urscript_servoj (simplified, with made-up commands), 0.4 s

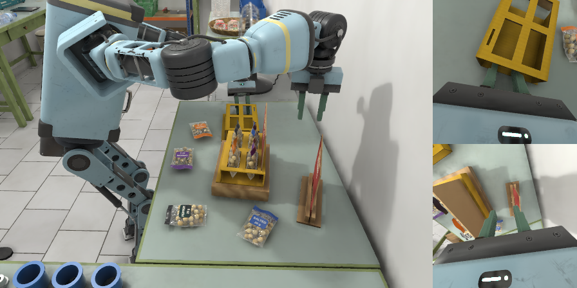R joints 135 69 -108 76 93 -97 -48, 490 -568 227, 1 -7 -100, 79 -60 5, 36. L joints 85 -6 -74 47 101 -64 -69, 514 -170 18, -22 -68 -70, -95 31 0, 30. Torso joints 451. Base. Camera 28 -1054 605, 31 74 -60, 92 -39 -1
right: servoj([2.3613, 1.2123, -1.8778, 1.3222, 1.6191, -1.6891, -0.8327])
right: rq_move(171)
left: servoj([1.4840, -0.0984, -1.2943, 0.8282, 1.7548, -1.1094, -1.2052])
left: rq_move(185)
set_torso([0.451])
set_base([0.000, 0.000, 0.0000])

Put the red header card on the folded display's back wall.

right: servoj([2.3548, 1.2861, -1.8989, 1.1237, 1.6337, -1.6736, -1.0413])
left: servoj([1.4804, -0.1064, -1.3029, 0.8089, 1.7466, -1.1094, -1.2102])
set_torso([0.450])
